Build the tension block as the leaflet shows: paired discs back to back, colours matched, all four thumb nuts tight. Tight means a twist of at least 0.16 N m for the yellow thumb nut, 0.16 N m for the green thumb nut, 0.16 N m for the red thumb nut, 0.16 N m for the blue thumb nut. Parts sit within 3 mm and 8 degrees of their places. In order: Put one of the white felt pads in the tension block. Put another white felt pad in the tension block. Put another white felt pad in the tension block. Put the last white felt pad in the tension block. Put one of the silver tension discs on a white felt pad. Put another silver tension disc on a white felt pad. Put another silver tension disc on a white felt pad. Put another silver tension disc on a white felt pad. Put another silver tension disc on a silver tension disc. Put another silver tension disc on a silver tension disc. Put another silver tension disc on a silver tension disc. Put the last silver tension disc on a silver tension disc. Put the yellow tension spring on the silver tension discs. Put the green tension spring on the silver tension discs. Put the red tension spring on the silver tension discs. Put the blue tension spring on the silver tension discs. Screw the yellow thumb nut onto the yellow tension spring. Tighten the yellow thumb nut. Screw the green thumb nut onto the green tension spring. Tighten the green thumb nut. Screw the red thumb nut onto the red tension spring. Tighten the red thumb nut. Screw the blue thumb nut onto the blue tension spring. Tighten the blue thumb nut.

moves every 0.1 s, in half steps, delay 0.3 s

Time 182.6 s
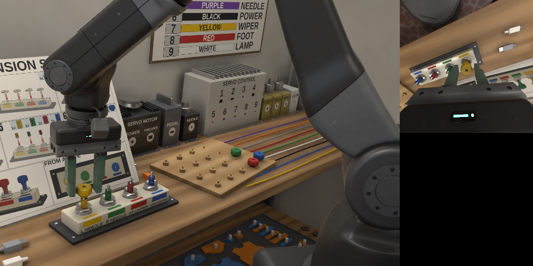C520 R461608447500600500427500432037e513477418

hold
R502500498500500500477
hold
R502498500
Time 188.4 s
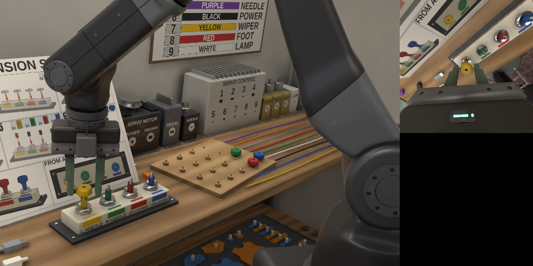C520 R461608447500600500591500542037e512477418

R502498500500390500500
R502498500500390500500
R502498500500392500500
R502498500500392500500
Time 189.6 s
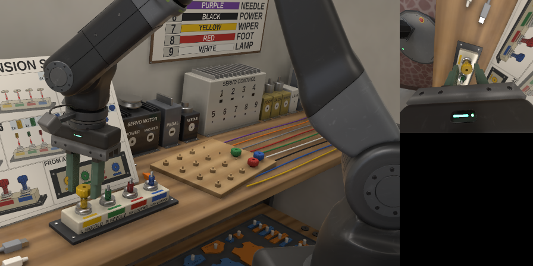C520 R462608447500600500402500519037e512477418

R502498500500390500500
R502498500500390502500
R502498498500398502500
R502498498500438500500
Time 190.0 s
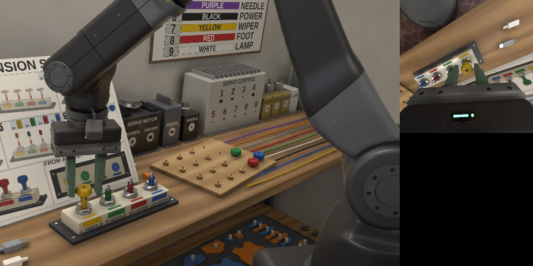C520 R462608447500600500427500432037e512477418

R500498500500480500500
hold
R502500500500500500477
hold
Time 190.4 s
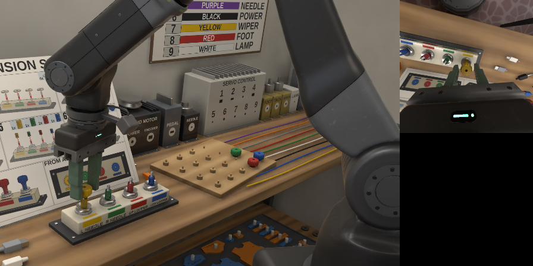C520 R461608447500600500458500409037e512477418

hold
hold
hold
hold
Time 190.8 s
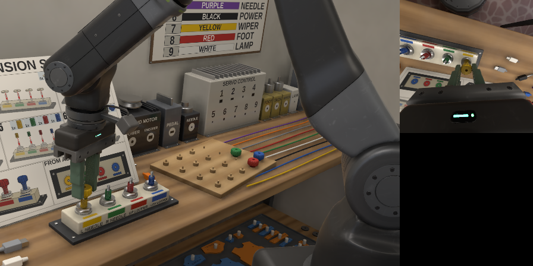C520 R461608447500600500458500409026e512477418

R502498500500546500500
R502498500500594500500
R502498500500608500500
R502498500500608500500
R502498500500610500500
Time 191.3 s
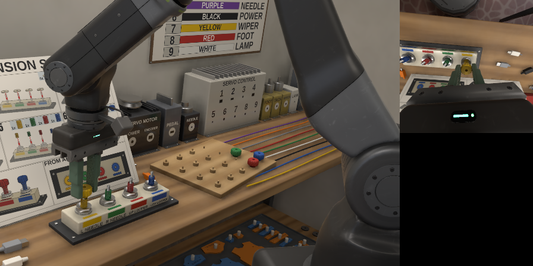C520 R461608447500600500429500429026e512477418

R502498500500610500500
R502498500500610500500
R504498501500610500500
R504498501500610500500
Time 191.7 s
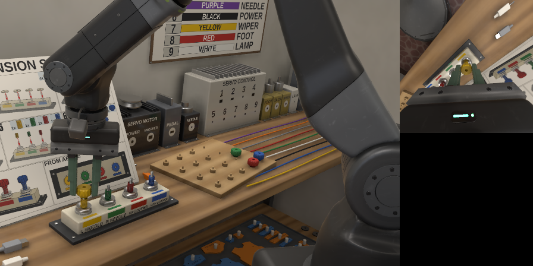C520 R461609447500600500401500515026e512477418

R504500501500610500500
R504500501500610500500
R504500499500608500500
R504500499500608500500
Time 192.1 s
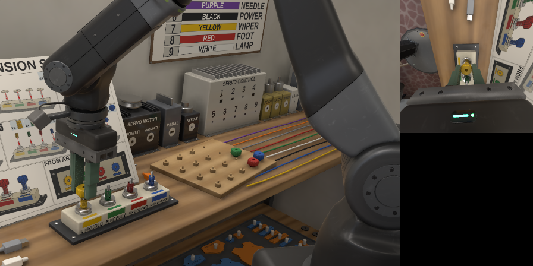C520 R461609447500600500437500578026e512477418

R504500499500610500500
R504500499500610500500
R504500499500610500500
R504500499500610500500
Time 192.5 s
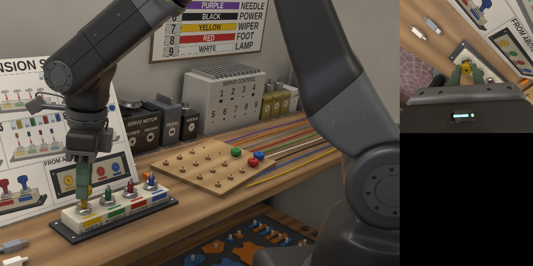C520 R461609447500600500515500599026e512477419

R504500499500610500500
R504500499500610498500
R504500499500610498500
R504500499500608500500
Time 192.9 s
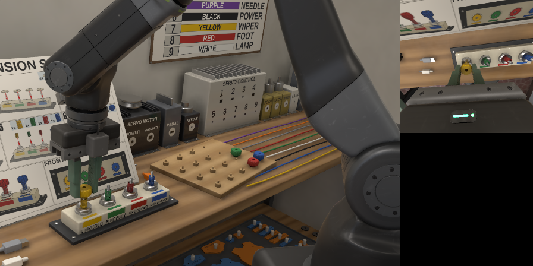C520 R461609447499600500589500546026e512477419

R504500499500608500500
R502500498500610500500
R502500498500610500500
R502500498500610500500
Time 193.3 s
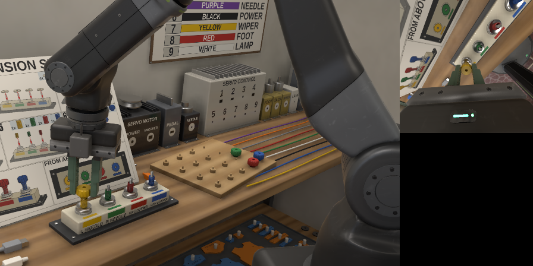C520 R461609447500600500597501475026e512477418

R502500498500610500500
R502500498500610500500
R502500498500602500500
R502500498500562500500
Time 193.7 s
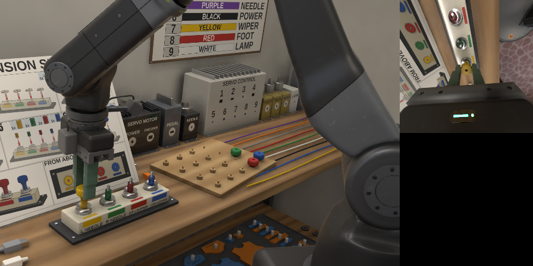C520 R461609447500600501546501411026e512478418

R502500498500522500511
hold
hold
hold
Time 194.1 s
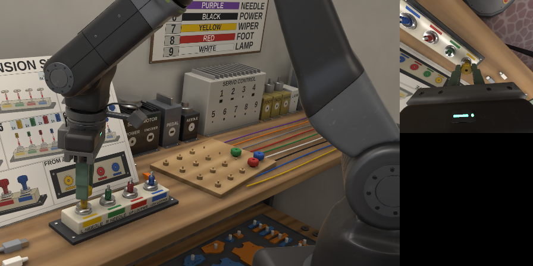C520 R462609447500600501498501400026e512478418

R502498500500492500500
R502498500500452500500
R502498500500412500500
R502498500498394500500
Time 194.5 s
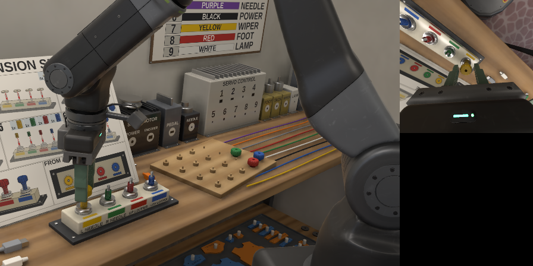C520 R462609447500600501505501400037e512478418

R502498500498390500500
R500500500500390500500
R502500500500390500500
R502498500500390500500
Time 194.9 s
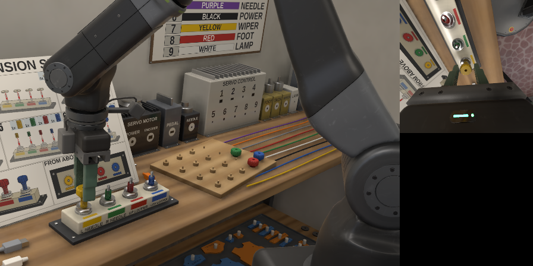C520 R462609447500600500575500434037e512478418

R502498500500392500500
R502498498500392500500
R502500498500390500500
R502498500500390500500
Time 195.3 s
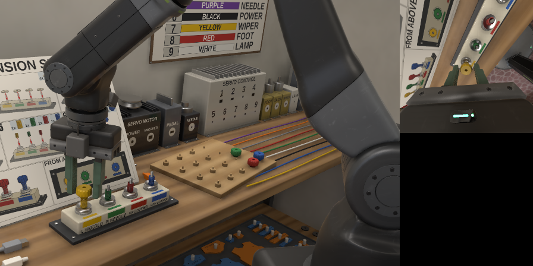C520 R462609447500600501600500502037e512478418

R502498500498390500500
R502498500500390500500
R502500500500392500500
R502500498500392500500
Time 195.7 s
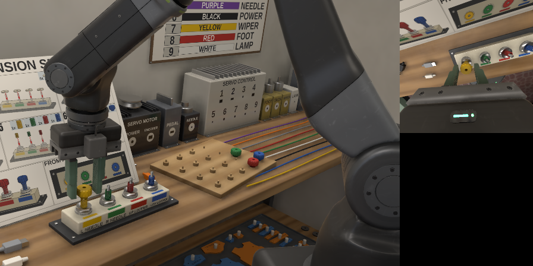C520 R462609447500600500557500582037e512477418

R502498500500390500500
R502498500500390500500
R502498500500390500500
R502500500500390500500
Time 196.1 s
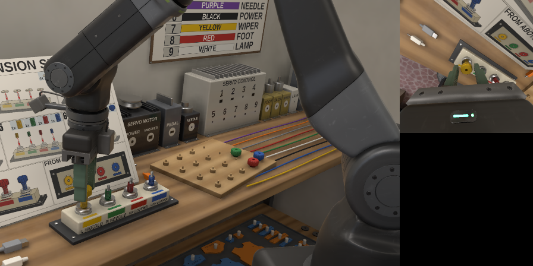C520 R462609447500600500477500597037e512477418

R500500500500392500500
R502498500500392500500
R502498498500390500500
R502498498500390500500
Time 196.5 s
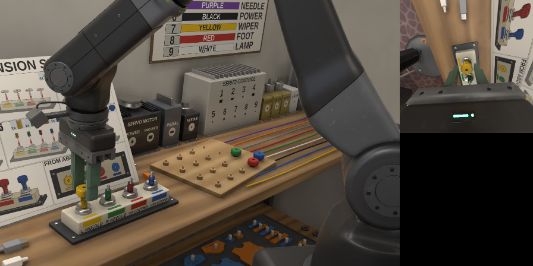C520 R461609447500600500418500558037e512478419

R502500500500390502500
R502500500500390502500
R502498500500392500500
R502498500500392500500
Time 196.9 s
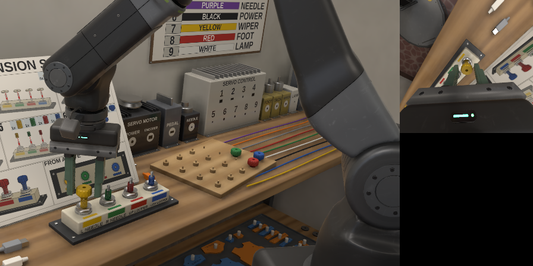C520 R462609447500600500403500477037e512478419

R502498500500398500500
R502500498500436500500
hold
R502498500
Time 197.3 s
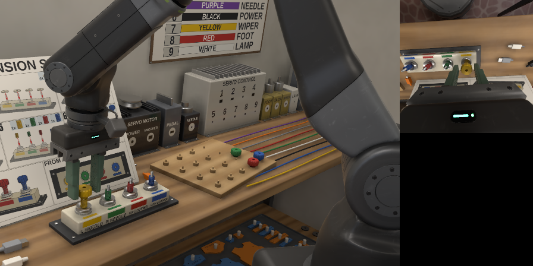C520 R462609447500600500449500414037e512478419

R502498500500500502476
hold
hold
hold
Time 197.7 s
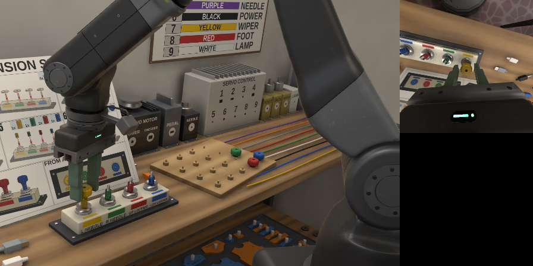C520 R462609447500600500458500409037e512478418

hold
hold
hold
hold
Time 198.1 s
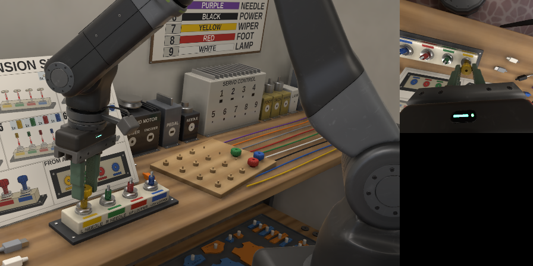C520 R462609447500600500458500409027e512477418

R502498500500544500500
R502498500500588500500
R502498500500600500500
R502498500500600500500
R502498500500602500500
R502498500500604500500
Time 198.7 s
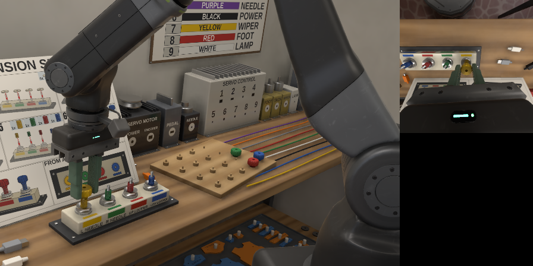C520 R462609447500600500424500435027e512477418

R502498500500602500500
R504498501500602500500
R504498501500602500500
R504498501500602500500
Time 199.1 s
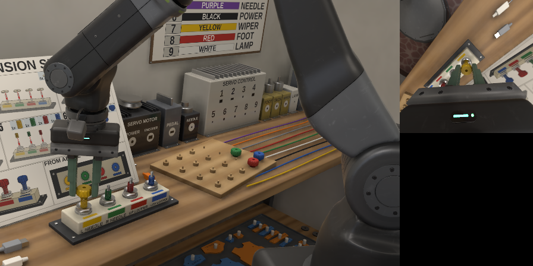C520 R461609447500600500400500507027e512478418

R504498501500602500500
R504498501500602500500
R504500501500602500500
R506500501500604500500
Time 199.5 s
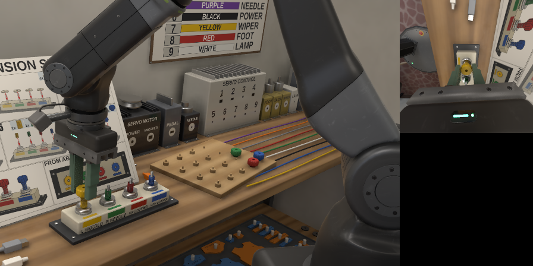C520 R461609447500600500434500575027e512478418

R506500499500604500500
R506500499500602500500
R506500499500602500500
R504500499500602500500
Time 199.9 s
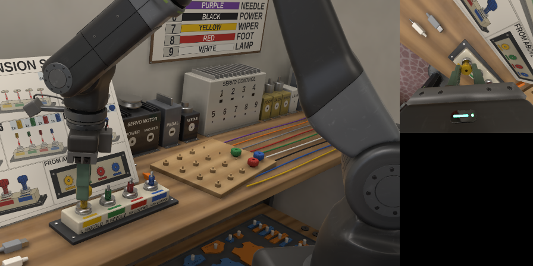C520 R461609447500600500506500600027e512478418

R504500499500602500500
R504500499500602500500
R505500497500602500500
R505500497500602500500
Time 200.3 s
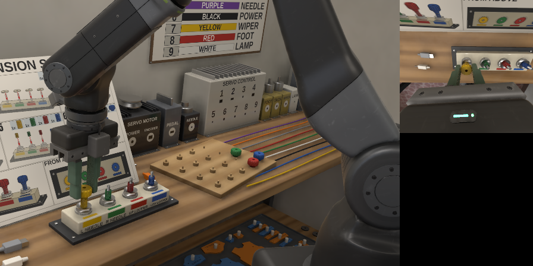C520 R461609447500600500575500567027e512478419

R505500497500604500500
R505500497500604500500
R503500496500602500500
R503500496500602500500
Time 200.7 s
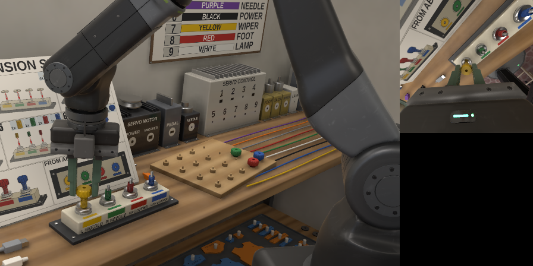C520 R461609447500600500600500495027e512478419

R502500498500602500500
R502500498500602500500
R502500498500602500500
R502500498500596500500
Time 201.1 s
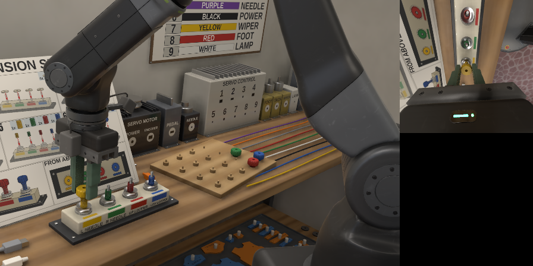C520 R462609447500600500567500426027e512478419

R500500498500560500500
R500500498500520500510
hold
hold
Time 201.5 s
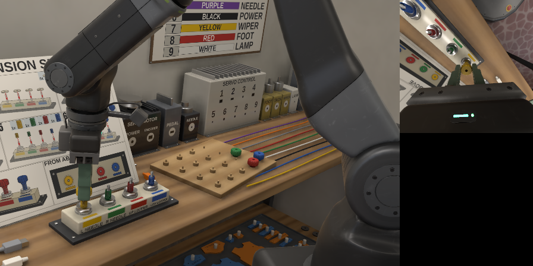C520 R462609447500600500499500400027e512478419

hold
R502498500502492500500
R504498501502454500500
R504498501500412500500
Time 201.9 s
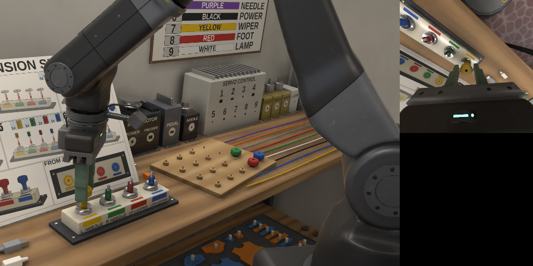C520 R461609447500600500498500400037e512478419

R502498500500392500500
R500498500500390500500
R502500498500390500500
R502500498500390500500
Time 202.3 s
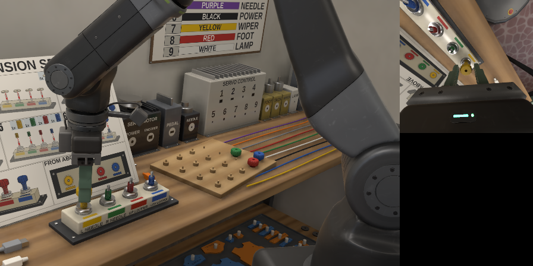C520 R462609447500600501551501414037e512478418

R502498500500392500500
R502498500500392500500
R502498500500390500500
R502500500500390498500
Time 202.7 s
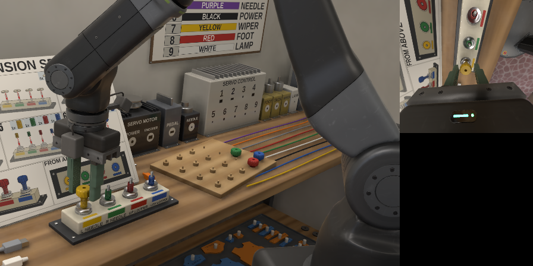C520 R462609447500600500596501470037e512478418

R502500500500390498500
R502498500500390500500
R502498500500392500500
R502498498500392500500
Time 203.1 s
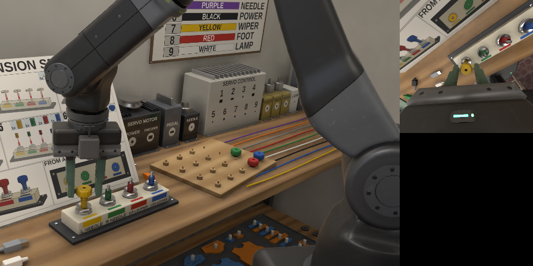C520 R462609447500600500586500551037e512478418

R500500498500390500500
R502500500500390500500
R502498500500390500500
R502498500500390500500
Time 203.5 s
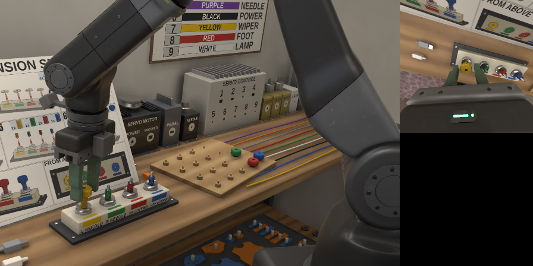C520 R462609447500600500520500598037e512478418

R502498500500392500500
R502500500500392500500
R502500500500390500500
R502498498500390500500
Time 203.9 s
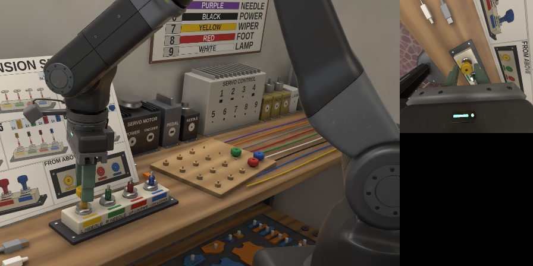C520 R462609447500600500432500574037e512478419

R502498498500390500500
R502498500500390500500
R502500500500392500500
R502500500500392500500
